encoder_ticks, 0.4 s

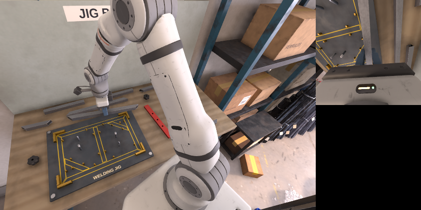R joints -7 32 112 -1 35 -61, 547 57 83, 0 -1 -100, 93 -37 0, 20. Torso joints 562. Base. Camera 57 222 671, 46 -51 -73, -64 -76 12
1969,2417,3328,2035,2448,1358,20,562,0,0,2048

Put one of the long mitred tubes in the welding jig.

1897,2466,3273,2042,2454,1334,0,562,0,0,2048
